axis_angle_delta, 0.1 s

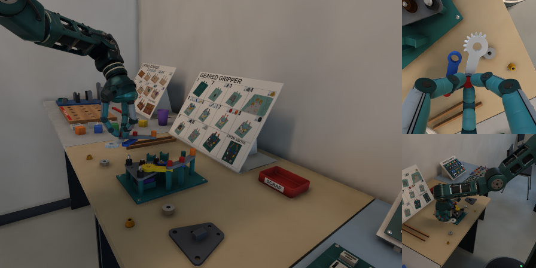R 547 103 100, 0 0 -100, -21 98 0, 9, tips 0 -14 152, 10 6 152, -11 7 153. Base. Camera 203 -489 318, 73 61 -31, 66 -75 7

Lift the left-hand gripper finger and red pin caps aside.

position: 0.0 0.0 -2.4; gripper: 0.0; thumb: -0.1 1.0 -0.5; index: -0.7 -0.5 -0.4; middle: 1.2 -1.1 -0.8
base: 0.0 0.0 0.0
